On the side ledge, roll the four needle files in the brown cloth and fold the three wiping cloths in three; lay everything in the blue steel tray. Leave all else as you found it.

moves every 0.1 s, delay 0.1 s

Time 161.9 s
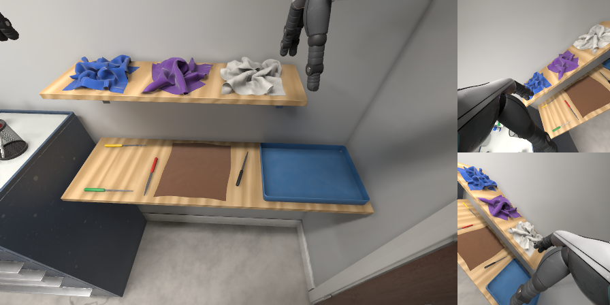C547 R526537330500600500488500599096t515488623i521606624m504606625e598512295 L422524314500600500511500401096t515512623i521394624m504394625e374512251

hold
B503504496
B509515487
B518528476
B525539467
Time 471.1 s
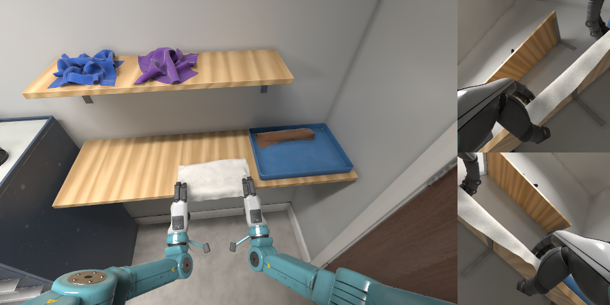C547 R514657349490538592495407537058t515510624i521583625m504583625e556611261 L459658344490537592504593463058t515490624i522417625m504417625e438605260

R500488500 L499494500
R500490500 L499495499
R501493499 L501496497
R500494499 L501497494
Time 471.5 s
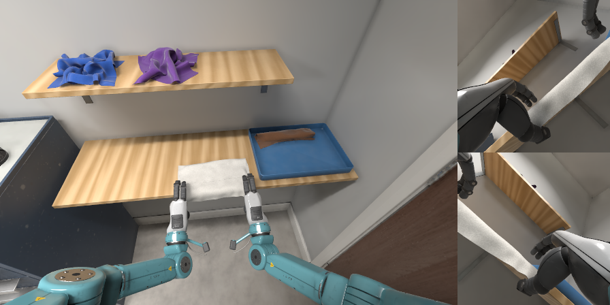C547 R514652348490538592495407537058t515510624i521583625m504583625e561611259 L459655344490537592504593463058t515490624i522417625m504417625e433604261

R500495499 L501497493
R500496498 L501497494
R501496498 L500496495
R501497497 L500496495
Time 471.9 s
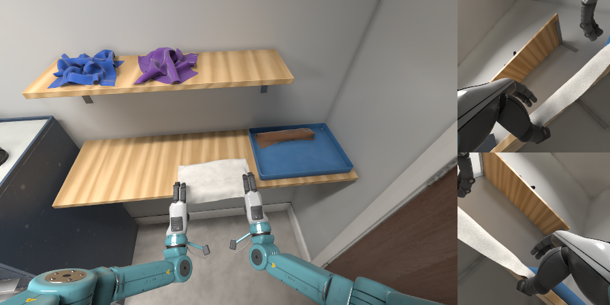C547 R514650348489538592495407537058t515510624i521583625m504583625e563612258 L460654341490538592504593463058t515490624i522417625m504417625e429604260

R500497498 L500496495
R500496498 L501495495
R500496498 L501494495e492497503
R500497498 L500493495
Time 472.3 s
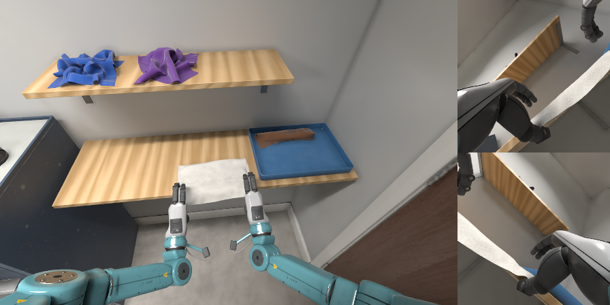C547 R514649347490538592495407537058t515510624i521583625m504583625e565612256 L460652339490538592504593463058t515490624i522417625m504417625e426604260

R500497499 L500493496
R500497499 L501494497
R500496498 L501493497
R500496498 L500493497
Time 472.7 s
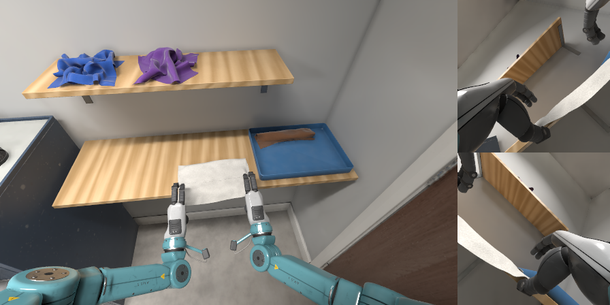C547 R514647346489538592495407537058t515510624i521583625m504583625e566612255 L460649337490538592504593463058t515490624i522417625m504417625e422603260

L500495497
R500498499 L500497498
hold
L500499500
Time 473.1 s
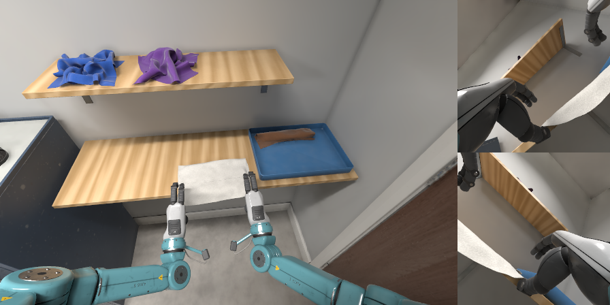C547 R514646346489538592495407537058t515510624i521583625m504583625e567612254 L460647336490537592504593463058t515490624i522417625m504417625e420602260

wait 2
R500501500t500504500i500497500m500497500 L500501499t500496500i500503500m500503500
R500502500t500506500i500495500m500495500 L500502499t500494500i500505500m500505500
R500502499i500495500m500495500 L501502499m500505500
R500502499t500505500i500495500m500495500 L501502499t500495500i500505500m500505500
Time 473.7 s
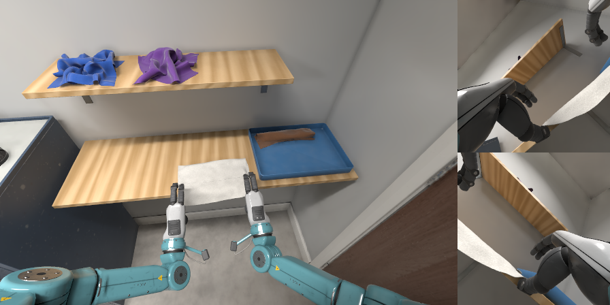C547 R514647346489538592495407537053t515513624i521581625m504581625e567612255 L460647336490537592504593463053t515487624i522419625m504419625e420602260

R500503498t500504500i500495500m500495500 L500502499t500496500i500505500m500505500
Rt500504500i500495500m500495500 L500502499t500496500i500505500m500505500
R500502499t500504500i500495500m500495500 L500502499t500497500i500505500m500505500
R500503499t500504500i500495500m500495500 L500502499t500496500i500505500m500505500
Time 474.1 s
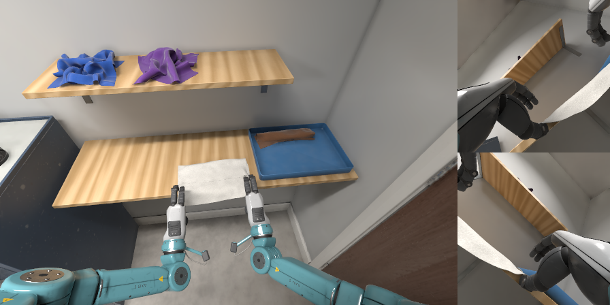C547 R514648345489537592495407537042t515518624i521575625m504575625e567612254 L460648336490537592504593463042t515482624i521425625m504425625e420602260

R500503499t500504500i500495500m500495500 L500502499i500505500m500505500
R500502499t500504500i500495500m500495500 L500503499t500496500i500505500m500505500
R500502499t500504500i500495500m500495500 L500503498t500496500i500505500m500505500
R500502499t499504500i500495500m500495500 Lt500496500i500505500m500505500
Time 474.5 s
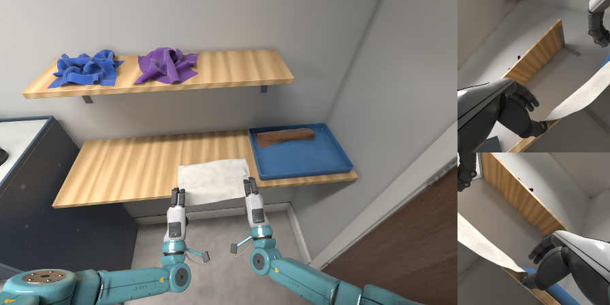C547 R514649345489537592495407537031t516523624i521569625m504569625e566612255 L460649335490537592504593463032t515478624i521431625m504431625e421603259

R500502499t499504500i500495500m500495500 L500502499t500496500i500505500m500505500
R501502499t500504500i500495500m500495500 L500502499t500496500i500505500m500505500
R501503499t500505500i500495500m500495500 L501502499t500496500i500505500m500505500
R500503499t500505500i500495500m500495500 L501502499t500496500i500505500m500505500
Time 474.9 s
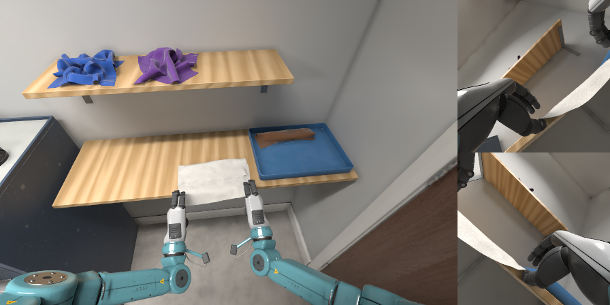C547 R514650344489537592495407537021t515527624i521563625m504563625e566612255 L460650335490537592504593463022t516474624i521437625m504437625e422603259

R500502499t500505500i500495500m500495500 L500503499t500495500i500505500m500505500
R500502499t500505500i500495500m500495500 L500502499t500495500i500506500m500505500
R500503498t500505500i500495500m500495500 L500502499t499495500i500506500m500505500
R500503499t500505500i500495500m500495500 L500502499t499495500i500506500m500505500
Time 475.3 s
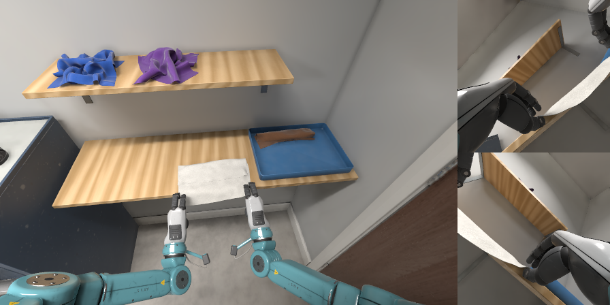C547 R514651344489537592495407537009t515533624i521557626m504557626e565612255 L460651334490537592504593463010t516468624i521443626m504443626e422604259

R500503499t500505500i500494500m500495500 L500502498t500495500i500506499m500506500
R500502499t500505500i500494500m500495500 L500502499t500495500i500506499m500506500
Rt500505500i500494499m500494500 Lt500495500i500505499m500506500
Rt500506500 Lt500495500
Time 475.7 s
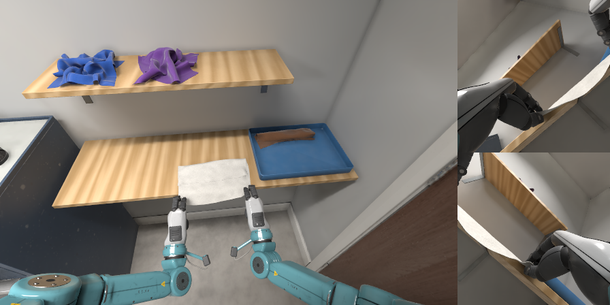C547 R514652343489537592495407537000t515538625i521552626m504551626e565612255 L460652334490537592504593463000t515463625i522450625m504450626e423604258

Rt500508499 Lt500494500
Rt500508497i499495498m500497498 Li499503499m500502499
Rt501519493i498488495m500493496 Lt501486495i498509496m501505497
Rt503527488i498482492m501490494 Lt503477490i497515493m501508495
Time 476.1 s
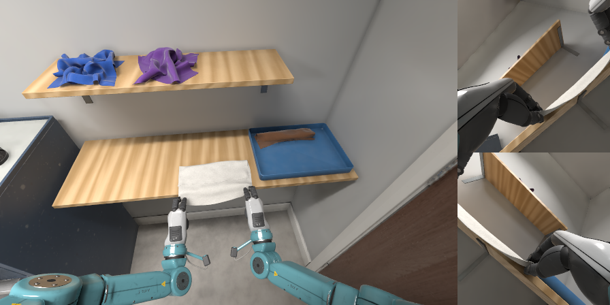C547 R514652343489537592495407537000t515539626i521551626m504549627e565612255 L460652334490537592504593463000t515462626i522451625m504452626e423604258

Rt503530487i498480491m501489494 Lt504470486i497520490m501510494
Lt504471487i497519491
Li496518491
hold
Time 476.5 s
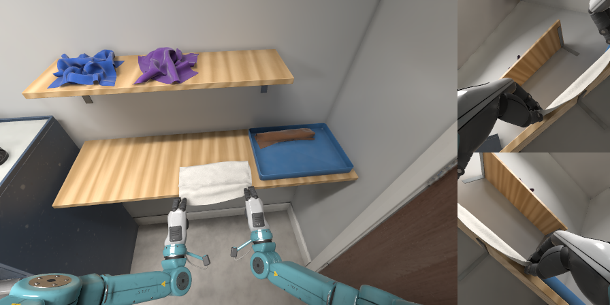C547 R514652343489537592495407537000t515540625i521549625m505548626e565612255 L460652334490537592504593463000t515460625i522452625m505454625e423604258

hold
hold
R501500497 L500500496
R501499492499500500500 L500499492499500500500
R501498488 L500498489
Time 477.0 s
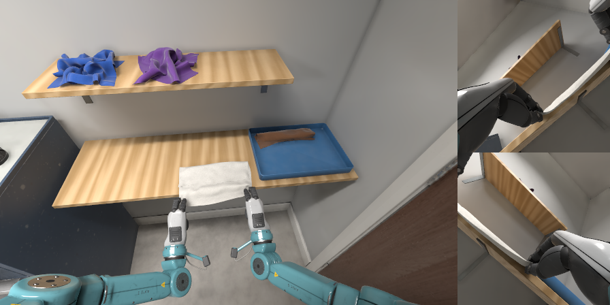C547 R514652342489538592495407537000t514540625i521549625m504547626e565612254 L460652333490538592504593463000t514460625i522452625m505454625e423604258

R502498485498500500500 L501497487498500500500
R502498484 L501498486498500500500
R502498484498500500500 L501498486498500499500
R502498483497500500500e508501482 L501498485497500499500
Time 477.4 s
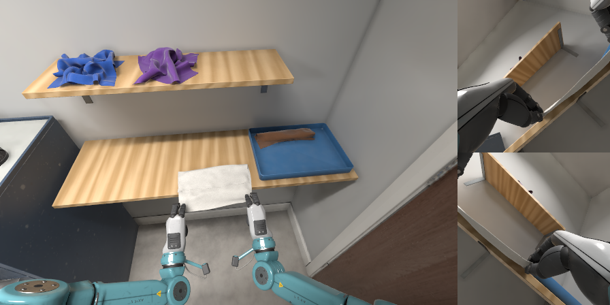C547 R515651337489540591495408540000t514541625i521549625m504547626e569613249 L461651328490540591504592460000t514460625i522452625m505454625e419604256

R502498481496500500500 L501497485496500500500
R502497482496500499500 L501497487496500500500
R502496487495501499500 L501496490495500499500e490496500
R501493495491501499500 L500492497491500499500e484492504
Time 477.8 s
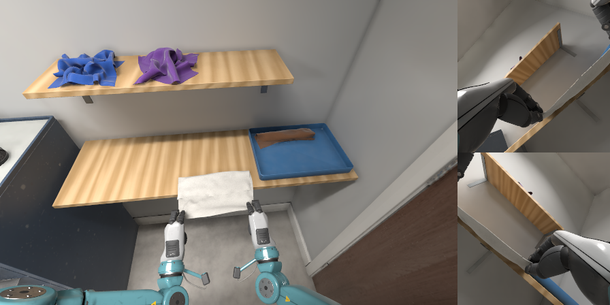C547 R516650329490546588495411545000t514541625i521549625m504547626e573613242 L461650321490546588505589455000t514460625i522452625m505454625e414604254

R500488501487500499500 L500487503487500499500e479488507
R500484506484500498500 L499485507484500498500
R499483507482500498500 L499483510483500498500
R499484508482500498500 L498485511482500498500
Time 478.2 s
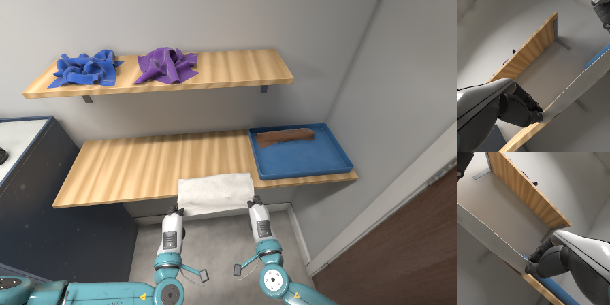C547 R516646329492560580493420560000t514541625i521549625m504547626e577612235 L461646322491560580507580441000t514460625i522452625m505454625e407599256

R499486509482500498500 L498487511481500498500
R499489510482500498500 L499489511481500498500
R499490511481500498500 L499490511481500498500e490483514
R499492511481500498500 L499492511481500498500e492482515
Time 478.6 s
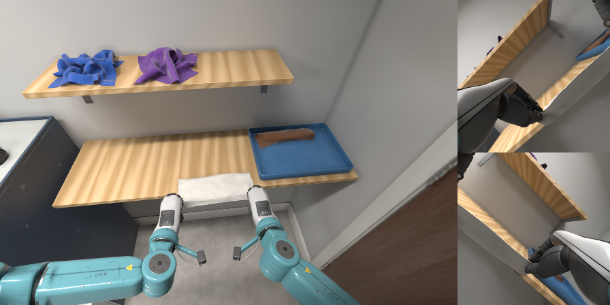C547 R516641332494581558492441580000t514541625i521549625m504547626e575613234 L461641326493581558509558419000t514460625i522452625m505454625e400593259

R498494511481499498500 L499493512481500498500e494483515
R498496511480499498500 L498494512481500498500e496484514
R499496512480500498500 L498495512481500498500e497484515
R499495512481500498500 L498496513481500498500e500483516
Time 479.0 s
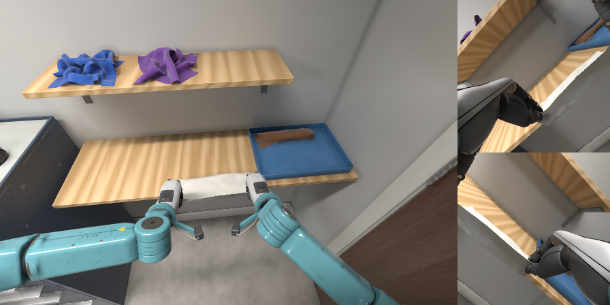C547 R515639336496594534490466593000t514542625i521549625m504547626e575612247 L460639330496594534511534407000t515459625i522451625m505454625e397586266

R498496513481500498500 L499497513481500498500
R498497514481500498500 L498497514481500498500
R498499515480500498500 L498499515481500498500
R498501517481500498500e488485541 L498501516481500498500
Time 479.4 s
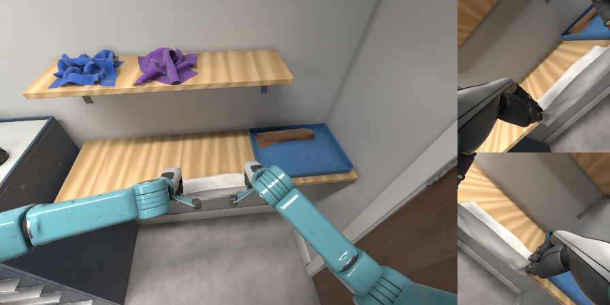C547 R514638341499600507489493599000t514542625i521549625m504547626e569610261 L460638335499600507511507401000t515459624i522451625m505454625e398579272

R498503518481500498500e492480544 L498503517480500497500
R499504519481500497500e492476543 L498504518481500497500
R498505518482500498500e489475538 L498505518482500498500
R499507517485500499500e486478530 L498507517485500498500
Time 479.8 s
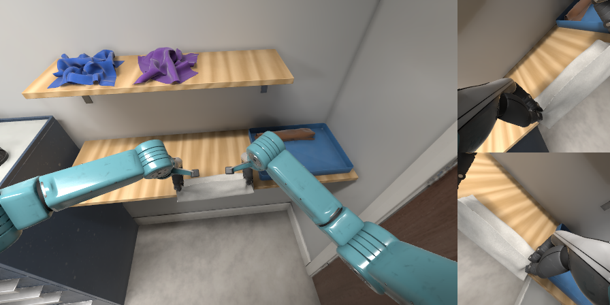C547 R514639347503598479489521597000t514542625i521549625m504547626e564602279 L459639341502598479511479403000t515459624i522451625m505454625e403574280

R499509516488500499500e484482523 L499509516487500499500
R498510515489500499500 L498511514489500499500
R498511514491500499500 L498511513491500499500
R499509510494500499500 L498509510494500499500
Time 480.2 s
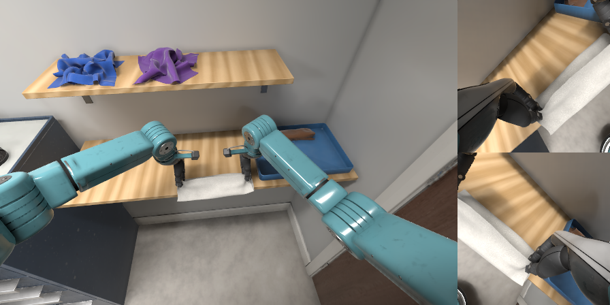C547 R513643353504592461490540591000t514542625i521549625m504547626e557593290 L458643347504592461510461409000t515459624i522451625m505454625e413572286

R500506506497500499500 L499506507496500500500
R500503503499500500500 L500503503
hold
R500500500500500500500
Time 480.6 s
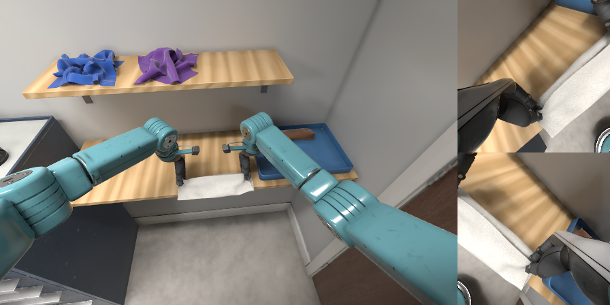C547 R513645355505590457490544589000t514542625i521549625m504547626e553589293 L458645349505590456510456411000t515459624i522451625m505454625e420572288

hold
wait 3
R500501502499500500500 L499501502499500500500
R500502503498500500500 L499502504498500499500
R500503504497500500500 L500503505498500499500
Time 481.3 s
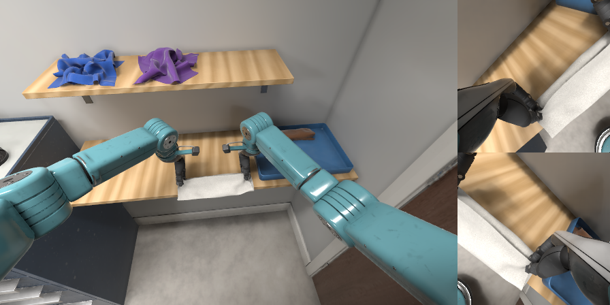C547 R513645355505590456490544589000t514542625i521549625m504547626e553589294 L458645349504590456510456411000t515459624i522451625m505454625e421572288

R500503504 L500503504498500500500
R499501503499500500500
hold
hold
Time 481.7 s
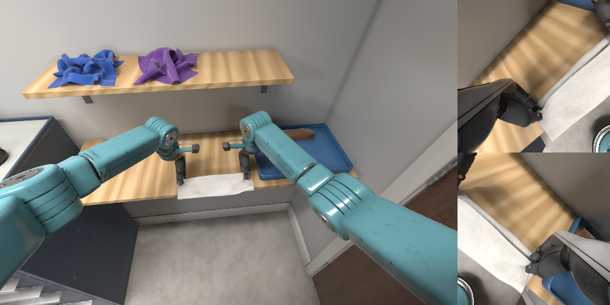C547 R513646357505588454490547588000t514542625i521549625m504547626e550586296 L458646351505588454510453412000t515459624i522451625m505454625e424572289

Rt504526488i498482492m501491495 Lt504475488m500508495
Rt503515493i499493497m500499497 Lt502485493i498509496m499499498
Rt501494499i500511502m499515500 Lt501506499i499490500m499489499
Rt500482500i500521501m498527502 Lt501520500i500479501m499476502
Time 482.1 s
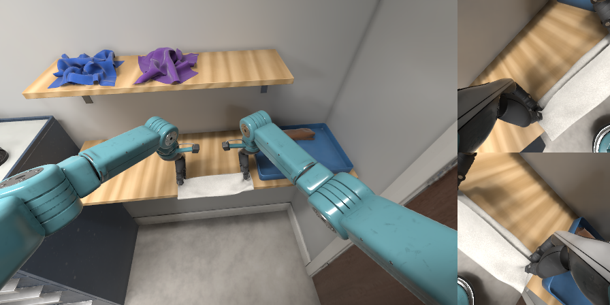C547 R513646357505588454490547588000t515542625i521550625m506548626e550586296 L458646351505588454510453412000t515458624i522451625m505454625e424572289

Rt501477500i500521500m499523501 Lt501523501i500477501m500474501
Ri500520498m500517499 Lt500519501i500480499
Rt500491500i500510498m500506498 L500500501t500508500i500491499
Rm500502499 Li500497499m500498500
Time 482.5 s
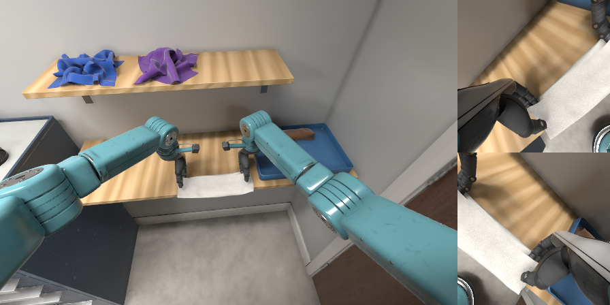C547 R513646357505588454490547588034t515521624i521569626m504572626e550586296 L458646351505588454510453412035t515479624i521429626m504428626e424572289

hold
Li500501500
R500499501
L500499500
R500498501 L500498500
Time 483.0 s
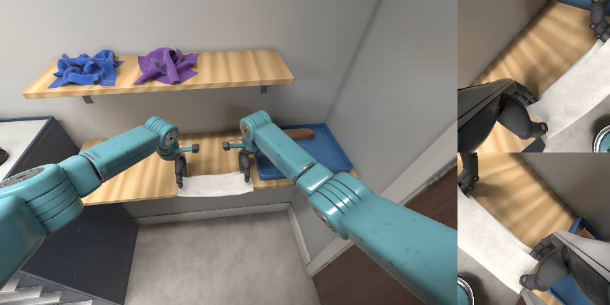C547 R513646357505588453490547588040t515519624i521574625m504575625e550586296 L458646351505588454510453412040t515481624i521426625m504426626e425572289

R500497501 L499497501
R500497501 L499497501
R500497501 L500497502
R500497501 L500496502
